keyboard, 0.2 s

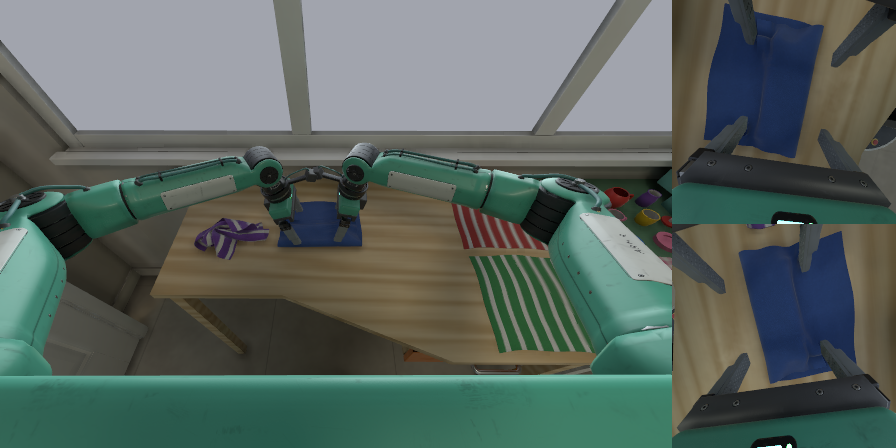R 8 587 466, -23 97 0, 2 1 100, 104. L -107 589 457, 25 97 -1, 4 -1 -100, 104. Base. Head 0 52. Camera 1395, 0 79 61, 100 0 0

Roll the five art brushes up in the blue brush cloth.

R> a1 s1 q1 z3 L> d1 s1 e1 z3
